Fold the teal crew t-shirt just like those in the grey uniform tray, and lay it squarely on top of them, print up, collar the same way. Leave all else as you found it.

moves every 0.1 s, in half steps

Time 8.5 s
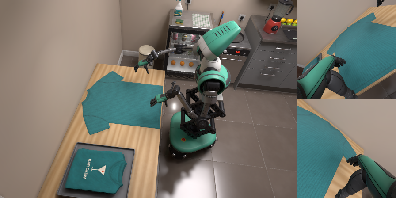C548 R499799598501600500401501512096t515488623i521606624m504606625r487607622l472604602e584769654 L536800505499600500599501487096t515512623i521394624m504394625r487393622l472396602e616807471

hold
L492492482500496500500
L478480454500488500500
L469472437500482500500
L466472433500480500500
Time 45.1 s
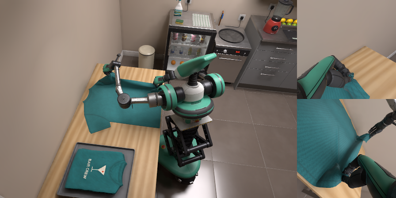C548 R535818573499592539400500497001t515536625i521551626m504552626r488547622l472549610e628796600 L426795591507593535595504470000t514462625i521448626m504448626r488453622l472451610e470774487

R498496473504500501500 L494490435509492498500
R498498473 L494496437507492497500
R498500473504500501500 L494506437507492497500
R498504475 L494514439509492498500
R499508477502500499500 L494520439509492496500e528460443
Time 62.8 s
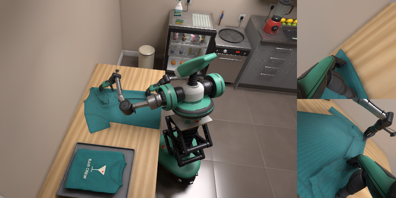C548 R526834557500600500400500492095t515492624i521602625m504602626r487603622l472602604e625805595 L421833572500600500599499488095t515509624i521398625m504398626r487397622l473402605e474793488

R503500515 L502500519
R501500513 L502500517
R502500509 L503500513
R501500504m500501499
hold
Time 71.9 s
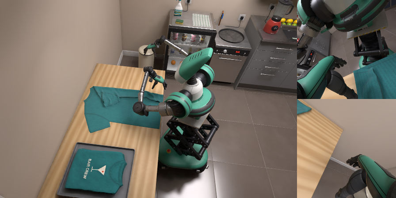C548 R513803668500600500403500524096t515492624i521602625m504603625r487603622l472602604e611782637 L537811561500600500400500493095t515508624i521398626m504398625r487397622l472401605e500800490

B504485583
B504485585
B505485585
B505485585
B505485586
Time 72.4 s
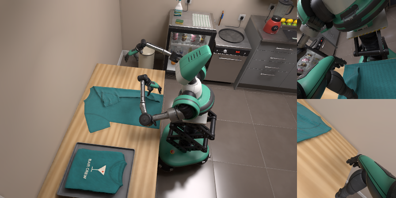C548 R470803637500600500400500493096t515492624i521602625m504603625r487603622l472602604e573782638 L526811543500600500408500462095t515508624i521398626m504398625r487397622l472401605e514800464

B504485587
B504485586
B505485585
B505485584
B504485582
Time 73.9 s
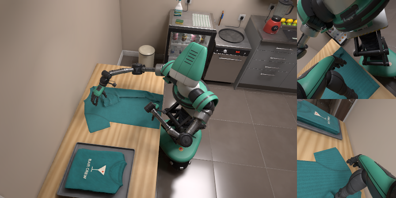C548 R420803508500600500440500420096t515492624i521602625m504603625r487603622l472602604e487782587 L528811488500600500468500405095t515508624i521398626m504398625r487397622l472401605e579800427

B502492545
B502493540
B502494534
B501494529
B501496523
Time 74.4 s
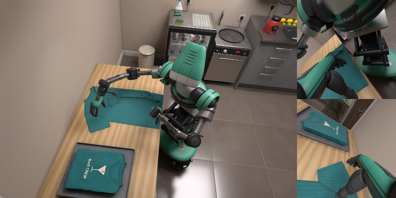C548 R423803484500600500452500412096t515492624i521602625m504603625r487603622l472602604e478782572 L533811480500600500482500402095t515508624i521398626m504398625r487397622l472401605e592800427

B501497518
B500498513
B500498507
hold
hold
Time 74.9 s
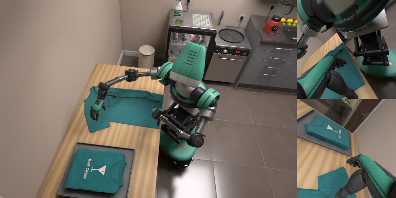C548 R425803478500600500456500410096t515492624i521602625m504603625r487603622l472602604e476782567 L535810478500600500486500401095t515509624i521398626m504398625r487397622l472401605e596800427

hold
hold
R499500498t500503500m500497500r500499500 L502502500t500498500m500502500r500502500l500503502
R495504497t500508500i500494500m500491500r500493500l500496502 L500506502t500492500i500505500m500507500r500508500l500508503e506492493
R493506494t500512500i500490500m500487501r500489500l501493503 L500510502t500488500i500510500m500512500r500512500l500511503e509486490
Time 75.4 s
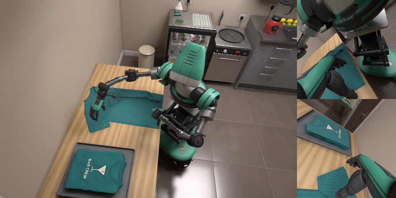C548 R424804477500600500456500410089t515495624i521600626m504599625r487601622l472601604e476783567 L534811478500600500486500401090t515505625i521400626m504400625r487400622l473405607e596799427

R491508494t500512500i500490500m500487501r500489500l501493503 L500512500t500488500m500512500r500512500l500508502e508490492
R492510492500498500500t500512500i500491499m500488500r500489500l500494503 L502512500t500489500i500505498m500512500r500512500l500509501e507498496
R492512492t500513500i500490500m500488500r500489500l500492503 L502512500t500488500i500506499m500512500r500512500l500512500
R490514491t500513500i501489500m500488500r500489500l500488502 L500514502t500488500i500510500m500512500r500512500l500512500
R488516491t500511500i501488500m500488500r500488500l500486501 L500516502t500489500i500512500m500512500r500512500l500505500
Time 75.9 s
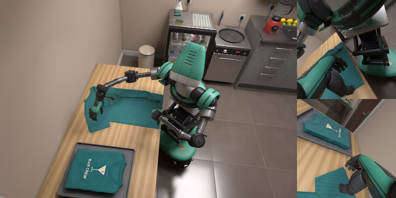C548 R422807475500600500456500410051t515515625i521583626m504579625r487582622l472587609e476783564 L534815478500600500486500401054t515486625i521414626m504420626r487420622l473423609e598799426

R488520489500498500500t500509500i500488500m500495500r500488500l500489500 L500516502t500491500i500511500m500510500r500507500l500505500
R488520489t500502500i500495500m500495500r500494500l500490500 L500516502t500493500i500512500m500505500r500505500
R488522491t500502500i500495500m500497500r500495500l500496500 L500516500500498500500t500497500i500505500m500503500r500503500
R488524491500498502500m500499500l500496500 L502518500t500497500i500506500r500503500
R486524489t501512498i500492499m500497499 L501518502t500495499i500503499m500503499
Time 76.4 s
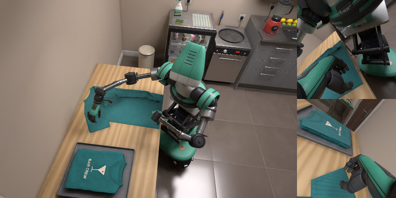C548 R418813472500600500458500409033t515522625i521571626m504570625r487570622l472573609e477784559 L534820478500600500486500401033t515477625i521428626m504430626r487430622l472428609e599801426

R486524489t500502500i500498500m500499500 L500518502t500499500i500503500m500501500
R486526489t501509498i500495499m500496499 L500518502
R486528489500498500500t499496500i500502500m500500501 L500518502
R488526489m500501500 L501516502
R488526489t499495501 L502516500
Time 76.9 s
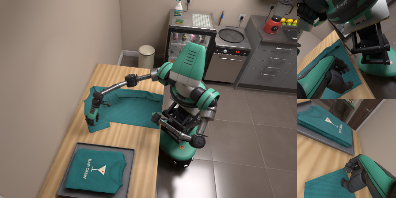C548 R414820469500600500459500409026t515527624i521568625m504569625r487570622l472572609e478785553 L534825479500600500486500401029t515476625i521431626m504431625r487430622l472428609e600803427

R488526491 L500516500
R488524491500498500500 L500516502
R488524491 L500514502
R490522491 L500512502
R491522494 L500512502
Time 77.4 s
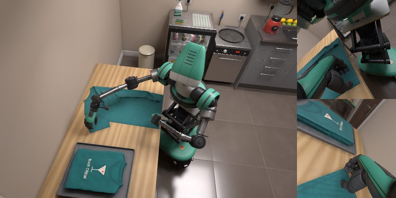C548 R411827467500600500460500408029t515525624i521569625m504570625r487570622l472572609e479786547 L534829479500600500487500401030t515476625i521431626m504431625r487430622l472428609e601805427

R493518494 L501512502
R495516495 L502510500500498500500
R495514495500498500500 L500508500
R497514497 L500510500
R499514498 L500514502
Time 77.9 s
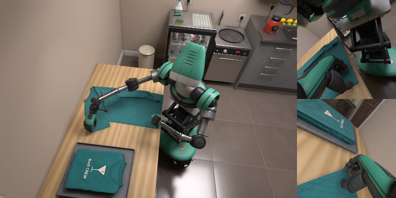C548 R410832465500600500461500408029t515525624i521569625m504570625r487570622l472572609e480785542 L534832479500600500487500401030t515476625i521431626m504431625r487430622l472428609e602806428

R500514500 L500514502
R500512500 L500510500
hold
L502502500
hold
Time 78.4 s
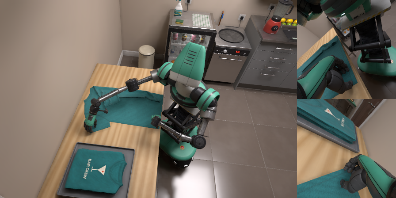C548 R409834465500600500460500408029t515525624i521569625m504570625r487570622l472572609e481786542 L534834479500600500487500401029t515476625i521431626m504431625r487430622l472428609e603807428

hold
Li501499500
hold
R500502500 L500504500
R500504500 L500506500m501499500
L500506500
Li500499500
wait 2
Lm499498500
R501502502t500505500i500496500m500496500r500494500l500495500 L500506500t500494500i500503501m499504501r500505500l500505500
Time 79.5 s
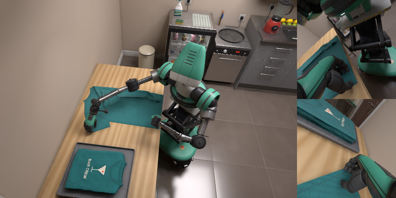C548 R409835465500600500460500408029t515525624i521569625m504569625r487569622l472572609e481786541 L534835479500600500487500401030t515476625i521431625m504431625r487431622l472428609e603807428

R501502504 L501506502
R501502504m500496500r500494500l500495500 L501506504i500504500r500505500l500505500
R501502504t500504500i500496500m500495500r500494500l500494500 L501506504t500495500i500506500m500505500r500505500l500505500
R503502507t500504500i500496500r500494500l500494500 L501506504t500495500i500506500m500505500r500505500l500505500
Rt500504500i500496500m500495500r500494500l500494500 L501506504t500495500i500505500m500505500r500505500l500505500
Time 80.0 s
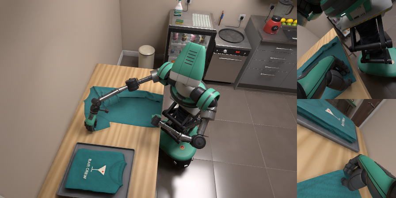C548 R410835467500600500460500408016t515532624i521562625m504562625r487559622l472562610e480787544 L534834481500600500487500401014t515467625i521439626m504439625r487439622l472437609e603807428

R501502504t500504500i500496500m500495500r500494499l501494500 L501508504t500495500i500506500m500505500r500505500l500505500
R503502505t500504500i500496500m500495500r500494499l501494500 Lt500494500i500506500m500505500r500505500l500505500
R503502507t500504500i500496500m500495500r500494500l500494500 L500506502t500494500i500506500m500505500r500505500l500505500
Rt500505500i500496500m500495500r500495500l500494500 L499508504t500494500i500507500m500505500r500505500l500505500
R501502502500500500500t500504500i500496500m500495500r500495500l500494500 L500508502t500493499i500507499m500505500r500505500l500505500
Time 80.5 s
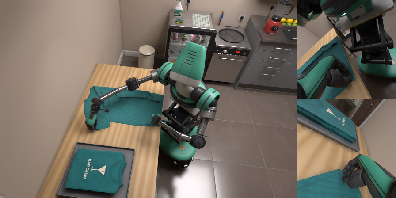C548 R411835468500600500460500408003t515537624i521557625m504555625r487550622l472553610e480788547 L535834482500600500487500401002t515463626i521446626m504445626r487447622l472445609e602807429

Rt500505500i500495500m500495500r500496500l500495500 L500508500t500492499i500507498m500505500r500505500l500505500
Rt501505500i500495500m500495500 Lt500496499i500503499m500506500r500505500l501505500
Rt501506500i500495500m500495500 L500508498t500488496i499507497m500503498
Rt501507499i500494499m500495499 Lt502474489i498515494m501506496
Rt501508499i500493498m500496499 Lt504461481i498522490m501509494l500501500
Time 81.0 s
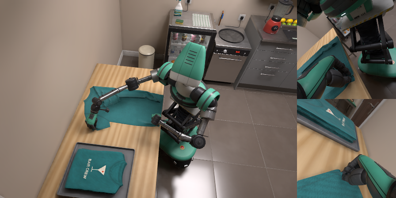C548 R411834468500600500460500408000t515540626i522553626m504548626r487547622l472549610e480789547 L535834482500600500487500401000t515462626i521447626m504447625r487452622l473451609e602807429

Rt502516494i499491497m500496498 Lt505459478i498524489m501511494
Rt504530487i498484493m501493496
R498504500t505540478i497478489m501490494
Rt505534481i496480490 Lm502510495
Rt504529482i494483491
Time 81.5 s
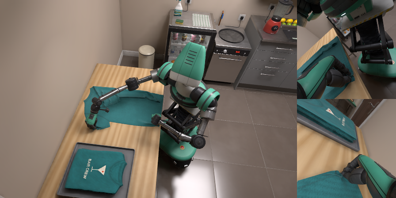C548 R411835468500600500460500408000t515550623i522549625m507548625r487547622l472549610e480789547 L535834482500600500487500401000t515462626i521448626m504448625r487452622l473451609e602807429

Ri496482491
hold
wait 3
R500478508496500501500 L500498502496500499500
R502456517491498502500 L501488504494500501500
R503444523489498504500 L502480509491500502500
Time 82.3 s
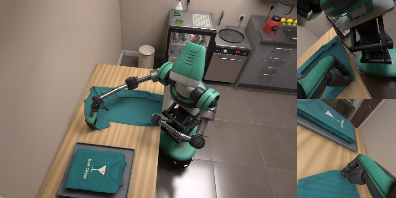C548 R411830470499600497461497408000t516550623i523549625m507548625r487547622l472549610e479789552 L534833483500600498487498401000t515462625i521447626m505447625r487452622l473451609e601807429

R505444524489498504500e491492549 L502476511491500502500
R504444526491498504500 L502476511492500500500
R504448528491498504500 L502478511492500500500
R503452530489498502500t501508496i497493497m497499498r500504500l500504500 L501480513492500500500
R503450533489498502500 L503480513491500502500
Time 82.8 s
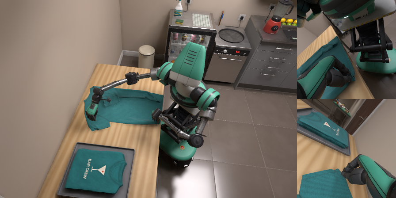C548 R412816476496599487463487408000t515550623i523550625m506548625r487548622l472550610e477788565 L535827485499599490487490401000t515461625i521447626m505447625r487452622l473451609e597803429

R506452538489498502500t502510496 L503480515491500502500t505460479
R507454543491498502500t503512495i498490496m500497499 L502482517492500500500
R506456545491498504500t502506496i499493497m500499500 L502484519492500500500
R506460546489498504500t501499499i500497499m500501501 L504484519491500502500
R507462549489498502500t500494500i501500500m499502501 L504486519491500502500
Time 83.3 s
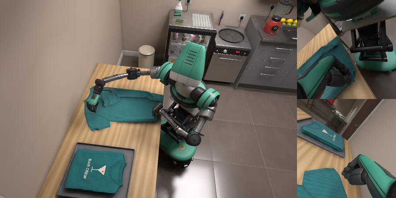C548 R413804487492597478465477409000t513549622i522550625m503548624r487551622l472553610e478787579 L535823490497598482488481403000t515460625i521446627m505447625r487452622l473451609e592800430

R507462551491496502500t500496500 L504486519492500500500
R507466551491496502500m499503502 L503488521492500500500
R507470551489498502500 L501490521493500503500
R506474553489498502500t499497500 L501492521493500503500
R506476553491498504500i501500500 L504492519492500500500e481484504
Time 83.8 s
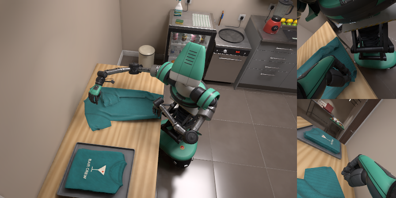C548 R415795501491595469468467411000t514548621i523551626m503548624r487551622l472553610e482784593 L536820495496597474488474404000t515460625i521446627m505447625r487452622l473451609e587798432

R508480553491498504500t499497500i501501500m499504502e521472558 L504492519492500500500e479476501
R507486549491498502500e522468554 L504494519492500500500e481476502
R505492530494498501500 L504498511496500501500e489486502
Rt499497501
hold
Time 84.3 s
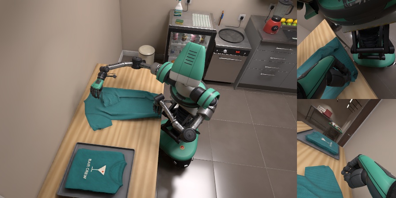C548 R416792510489592463470461413000t513546620i524552626m502551626r487551622l472553610e486778604 L537819498496595469488469406000t515460625i521446627m505447625r487452622l473451609e584794432

hold
Rt499499500
Rt500504499i499497499m500498499
Rt501516493i498490497m501495497
Rt503525487i497485494m501492496 L500500500
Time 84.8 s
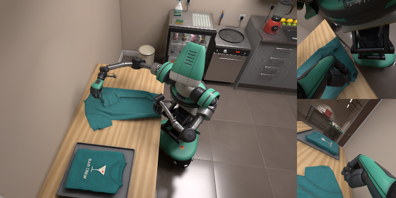C548 R416792510489592463470461413000t513548620i524550625m502551626r487551622l472553610e486778604 L537819498496595469488469406000t515460625i521446627m505447625r487452622l473451609e584794432

Rt501516492i498490496m501494497
Rt500502499i498500500m501497499
Rt499488506i499507503m501501501
R499500496t499486506i500507503m501502501r500501500l500501500
R498508481502500499500t498477508i501511503m500509502r500504500l499507501
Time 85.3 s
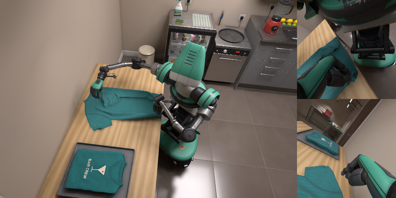C548 R416792510489592463470461413000t513556617i524549625m503549625r487551622l472553610e486779604 L537819498496595469488469406000t515460625i521446627m505447625r487452622l473451609e584794432

R497516467506500499500t497464507i502525503m499521502r500521501l499517501
R496520456506500499500t497459506i503532502m499530503r500526501l501525500
R495522450507500497500t499470502i500518499m500522500r501518499l501520499
R497524444509500498500t501487500i499510498m502511498r501509499
R495528441511500498500t502496500i497504498r500504499l501505499
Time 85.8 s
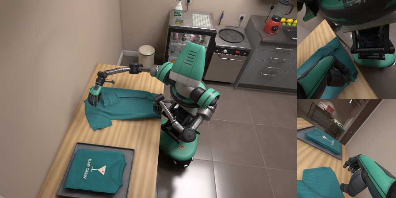C548 R415798498491595469469468411048t511514624i525577627m502578627r488576622l472579610e481785591 L537819498496595469488469406000t515460625i521446627m505447625r487452622l473451609e584794432

R495534441511500498500i497503499
R495540441511498498500t502500500
R496544446511498498500r500501500
R495548452511500496500t501501501i499499500
R495550458511500496500
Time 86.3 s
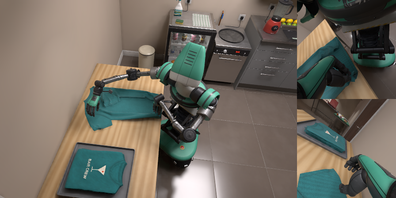C548 R413809483495598479469478407051t514513624i522580626m504579626r487579622l473582609e478788575 L537819498496595469488469406000t515460625i521446627m505447625r487452622l473451609e584794432

R496552462511500498500
R497552470511500498500t501501500
R497546477511500498500
R500540482511498498500
R499536487511498498500
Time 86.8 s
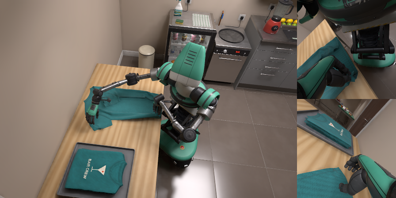C548 R413822476497599489470489405049t515515624i522579626m504579626r488579622l473582609e478790563 L537819498496595469488469406000t515460625i521446627m505447625r487452622l473451609e584794432

R500530492511500498500
R499526494509500498500
R499522496509500498500
R500520498509500498500
R500516498506500499500
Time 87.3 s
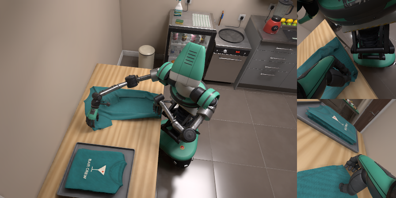C548 R412830475500600498470498405049t515515624i522579626m504579626r488579622l473582609e478790556 L537819498496595469488469406000t515460625i521446627m505447625r487452622l473451609e584794432

R500514498504500499500
R500516498
R500520500
R500518502
R501512502
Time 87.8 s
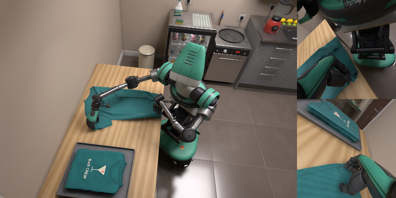C548 R412835475500600500470500405049t515515624i522579626m504579626r488579622l473582609e479791555 L537819498496595469488469406000t515460625i521446627m505447625r487452622l473451609e584794432

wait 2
R500504500i499499499
hold
Rt501500500
Rt501501500i500499500m501498500r500499500
Rt501505500i500495500m500495500r500495500l500496500
hold
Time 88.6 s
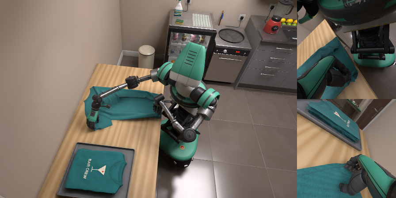C548 R412835475500600500470500405047t515515624i521577625m504577625r488578622l473581609e479791555 L537819498496595469488469406000t515460625i521446627m505447625r487452622l473451609e584794432

R501504502m500495500r500495500l500496500
R501504504t500504500i500496500m500495500r500495500l500496500
Rt500504500m500495500r500495500l500496500
R501504504t500504500i500496500m500495500r500495500l500496500
Rt500505500i500496500m500495500r500495500l500496500
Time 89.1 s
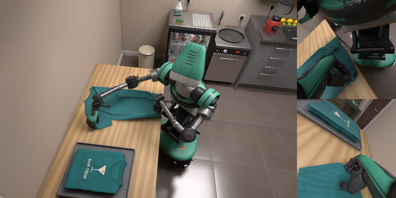C548 R413835475500600500470500405035t515520624i521571625m504569625r488570622l473574609e479791556 L537819498496595469488469406000t515460625i521446627m505447625r487452622l473451609e584794432

Rt500505500m500495500r500495500l500496500
R501504502t500505500i500496500m500495500r500495500l500496500
R501504504t500505500i500496500m500495500r500495500l500495500
Rt500506500m500495500r500495500l500495500
R501504502t500506500i500496500m500495500r500495500l500495500
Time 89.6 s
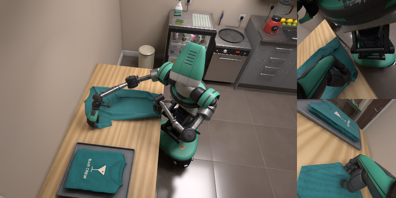C548 R413835476500600500470500405023t515525625i521565625m504562625r488562622l473567609e479791557 L537819498496595469488469406000t515460625i521446627m505447625r487452622l473451609e584794432

R501504502t500506500m500495500r500495500l500495500
Rt500506500i500496501m500495500r500495500l500495500
R500504502t500507500i500496501m500495500r500495500l500495500
R501504504t500507500i501495500m500495500r500495500l500494500
Rt500507499i501493499m500494499r500495500l500494500
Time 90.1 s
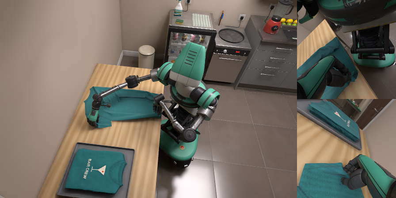C548 R413835476500600500470500405009t515533625i521559626m504554626r488554622l472559609e479792557 L537819498496595469488469406000t515460625i521446627m505447625r487452622l473451609e584794432

Rt500508499i500493499m500494499r500495500l500494500
R500504502t500507499m500495500r500494500l500494500
R500504502t500507499i500495500m500495500l500494500
Rt500502499i500495500
Ri500494499m500498499
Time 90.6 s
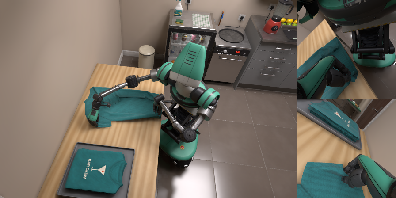C548 R413835477500600499470499405000t515536625i521553626m503550626r487547622l472550610e479792558 L537819498496595469488469406000t515460625i521446627m505447625r487452622l473451609e584794432

Rt501507499i500497499m501497499
Rt502522493i499491496m501494497
Rt504534485i498485493m501490495
Rt505540479i497480490m501487493
hold
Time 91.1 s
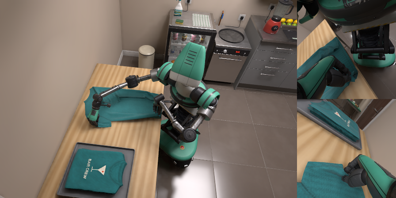C548 R413835477500600500470500405000t515538625i521552626m503549626r487547622l472549610e479792558 L537819498496595469488469406000t515460625i521446627m505447625r487452622l473451609e584794432

hold
hold
hold
R502484509498500501500i496480490e497492522
R504462517493500503500
